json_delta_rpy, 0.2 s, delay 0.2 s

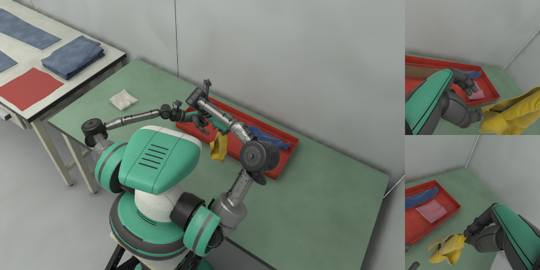R 428 -23 341, 16 7 -98, 35 -94 -1, 0, tips 14 40 125, 24 48 125, 6 48 125, -10 43 56, -22 42 51. L 495 78 216, -10 -90 -42, -99 11 1, 34, tips 15 -23 124, 24 -71 125, 6 -72 125, -10 -40 66, -21 -39 60. Base. Camera -324 -413 1274, 55 36 -76, 57 -82 3

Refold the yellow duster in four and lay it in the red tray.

{"left": {"position": {"x": -2.4, "y": -9.4, "z": -4.1}, "rotation": {"roll": 0.4, "pitch": -0.1, "yaw": 1.1}}}
